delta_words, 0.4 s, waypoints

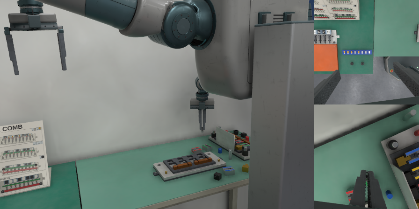R 231 497 1378, 0 100 4, 98 0 -19, 6. L -373 73 822, 0 100 0, 88 0 48, 128. Base. Camera 608, -1 25 97, 100 5 0

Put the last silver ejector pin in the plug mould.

R left 85 down 1 near 130 cw 27 close 6 L right 0 B500500500
